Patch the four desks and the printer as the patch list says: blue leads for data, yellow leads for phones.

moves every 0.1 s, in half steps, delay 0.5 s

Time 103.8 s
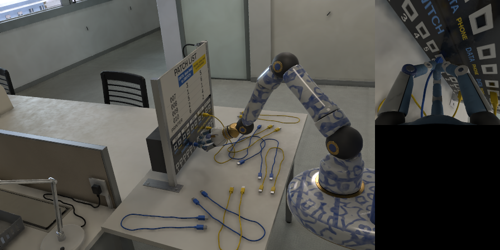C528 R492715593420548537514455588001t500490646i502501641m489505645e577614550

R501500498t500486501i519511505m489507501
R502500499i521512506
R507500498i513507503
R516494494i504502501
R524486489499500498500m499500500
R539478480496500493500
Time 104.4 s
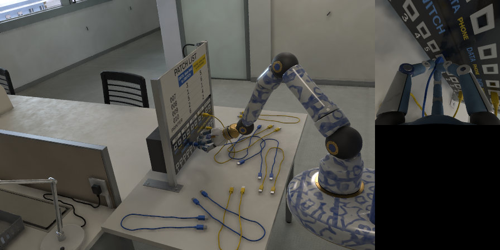C528 R492715592420547537514455588012t500483646i506504641m486508646e577614550

R556470475495500490500
R574462470493496488500
R588460466494490486500
R595474474495474488500
R591492488497458491500e595490516
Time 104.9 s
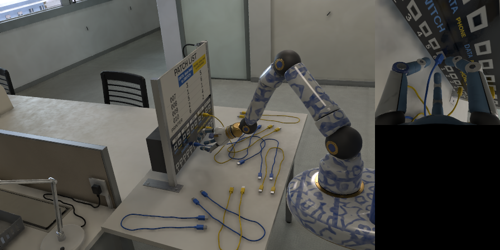C528 R496713591421548537514456589035t500475647i522513647m478513646e579612549

R585504503498446493500e583510531
R577514507499440496500e557526540
R575522508501436498500
R575524508499434498500
R575524506499434496500
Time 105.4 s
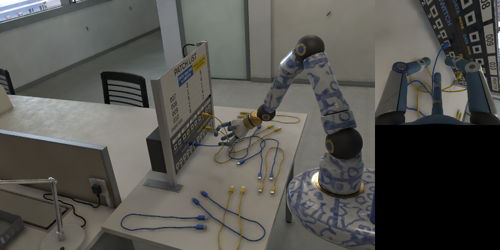C528 R518705583422558524498459591035t500475647i522513647m478512646e596599541

R574528504499436496500
R556546500499448498500
R531566495499462498500e494564548
R507564492501478498500e493552536
R496550493
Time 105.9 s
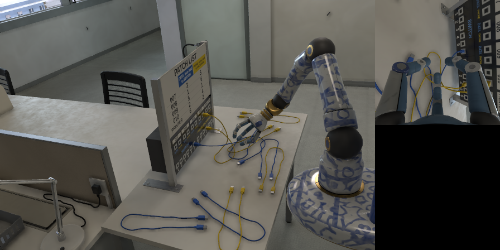C528 R540710583424561476444459572035t500475647i522513647m478512646e609607553

R493528494
hold
hold
hold
R469514491t500501500i498499500m501500500
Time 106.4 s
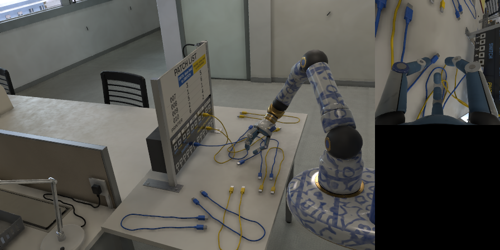C528 R548722582436561454425460553035t500475647i522513647m478512646e608619563

R443528483t500505498i494496498m505497498
R450534485t500501500i498499500m501499500
R475532493
R492526498500502500500i502501501
R498518499
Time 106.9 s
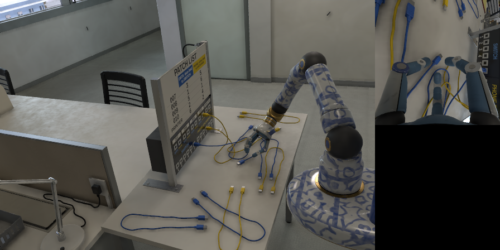C528 R547725581436562455425460553035t500475647i522513647m478512646e608622564

hold
hold
Rt500496502m498499501
hold
Rt500499502i497498500m500498501
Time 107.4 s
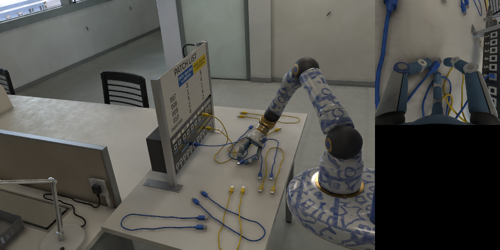C528 R538733578435561454425461553029t500478646i520511647m481512646e602627567

R498508501t500505501i492496500m505495500
R498510501t500509501i489494500m509493500
Rt500503499i493496497m506494497
Rt500511495i483490490m516488491
R498506499t500520489i475485481m526481481
R500506500t500522488i476486482m527480480
Ri480488485m526480480
hold
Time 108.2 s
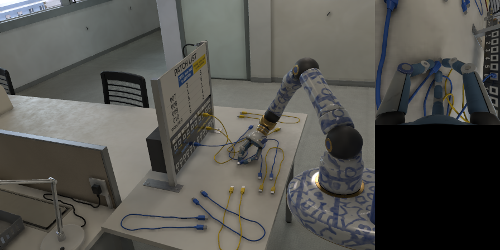C528 R538734578435562455425461553017t500486646i515509647m486511646e602628567

R500502500e506500502
R500494500e507494498
R500478500e503482490
R500464500e502472486
R501460498t500518490i486492490m523482482
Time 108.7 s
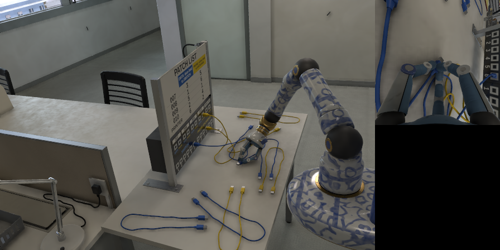C528 R538734578435561455425460553005t500489645i504503641m490511646e602628567

R501464498t500514493i491494494m518484487
R500478500
hold
Rt500515492m518485487
hold
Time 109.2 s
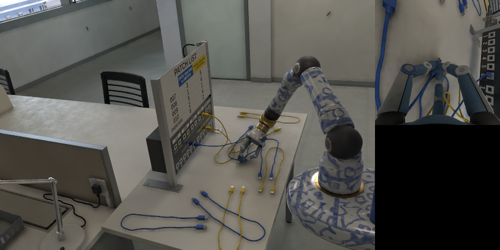C528 R538730578435562455425461553004t500489645i502502641m490511646e603625566

R500496500i492495494m517486488
R501484502
R505468506
R508450515500508500500
R506438529499520502500
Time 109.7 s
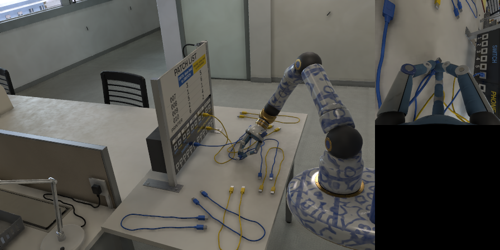C528 R538725578436562455425461553004t500488646i502501641m490511646e603621564

R502434549498534506500e527464473
R497436566496548505500e531466474
R494440575496556505500t500515491i491495494m518485487
R491444572500556508500t500517490i489494492m520484485
R491446572500556508500t500519488i487492489m523482482
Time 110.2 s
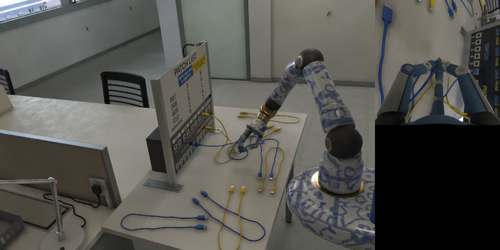C528 R539717581434562458428461557004t500488646i502501641m489511646e604617561

R493444573500556506500t500520488i485491488m524482481
R490444574502556507500
R486448573502556507500t500521487i484491487m525481480
R469458574502552507500e493490488
R449474572504544507500
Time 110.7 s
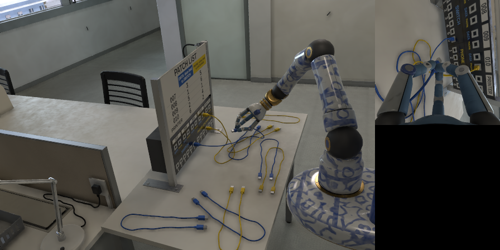C528 R537700600418557491462459583004t500488646i502501641m489511646e610607553

R436498560504528507500
R431518542505514506500
R439522528505504506500
R452518519
R467514513
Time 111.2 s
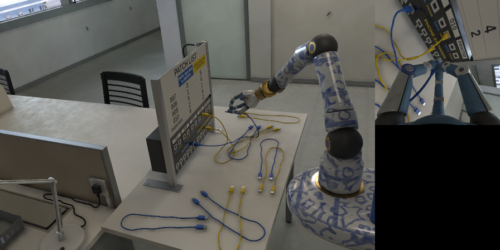C528 R531687621421552532508458590004t500488645i502501641m490511646e609601546

R479508508t500519489i487492490m523482483
R491504503t500515492i492495494m518485487
R498502501501500502500
hold
R500500500
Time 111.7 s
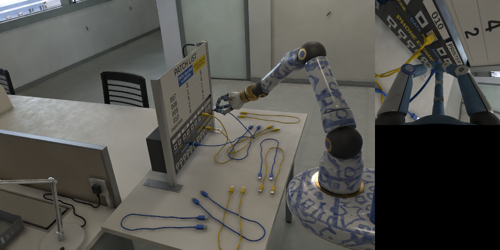C528 R516690631422548540519456588004t500488645i502501641m490511646e603608554

R498500499
R489502503
R479502506500498500500
R481502507
R488500505
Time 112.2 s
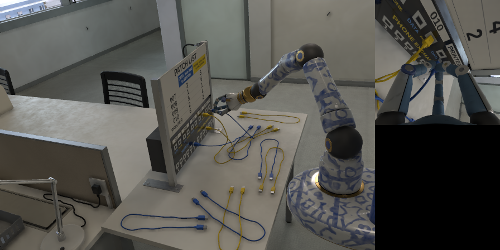C528 R514691632422547541519456588004t500488646i502501641m489511646e601611555

R491498503
R491498503m517486488
R491500503
R491500503
Rt500517490i490494493m520484485
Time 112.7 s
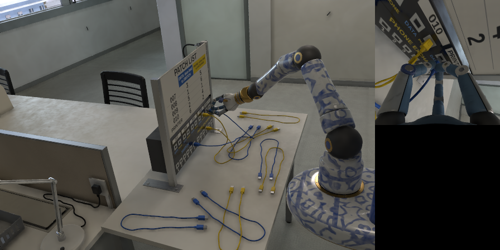C528 R511692633421547540518456588004t500488646i502501641m489511646e600612557

Rt500519488i488492491m523483483
R496500501502498501500t500521487i485491489m525481480
Rt500521486i485491488m526481479
hold
R495500503
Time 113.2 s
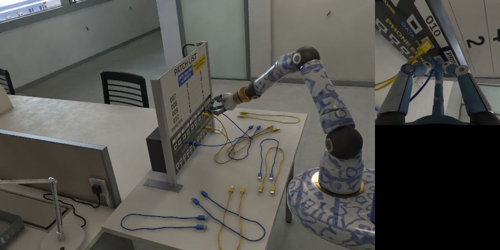C528 R509692634421547540518456588004t500488646i502501641m489511646e599613557

R491500503
R486500504
R484502504
R488502505
R488502505
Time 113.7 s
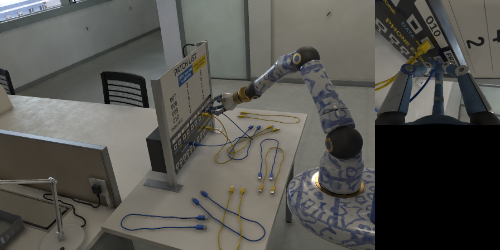C528 R509692634421547540518455588003t500489645i502501641m489511646e599613557

hold
R487502502
hold
R486502504
hold
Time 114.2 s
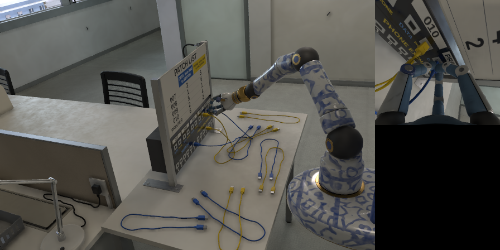C528 R508692634421547540518455588003t500489645i501501640m489511646e598614558

Rt500521488i487491490
hold
hold
R491502502t500511494i493495495m515490491
R494502500t500500499i499500500m501500500
